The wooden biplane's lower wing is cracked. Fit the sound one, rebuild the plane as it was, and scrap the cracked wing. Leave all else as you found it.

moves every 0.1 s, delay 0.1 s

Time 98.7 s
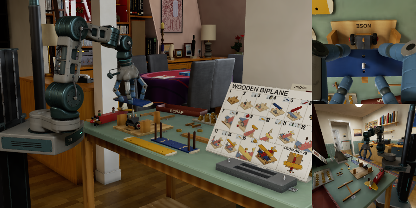C510 R471572670514598513505487599070t500455657i548500657m500544657r455500657e419492605

hold
hold
R500501500499500501500
R501503501498500502500
R502506502497500504500
R502509502496500505500
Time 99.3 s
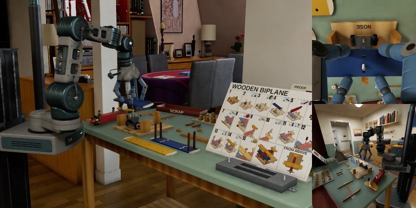C510 R472573670512599511505488599070t500455657i548500657m500544657r455500657e420493606

R503511502495500506500
R503513502495500506500
R502517502495500505500
R501521501496500504500
R500521501498500503500
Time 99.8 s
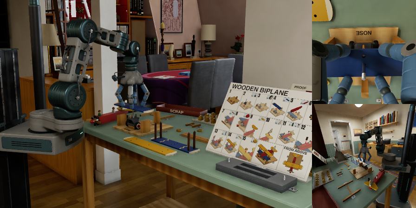C510 R473579670503600503506497600070t500455657i548500657m500544657r455500657e427495614

R500520500
R500516500500500500500
R500512500e501507503
R500509500e501504502
R499508499e501503502
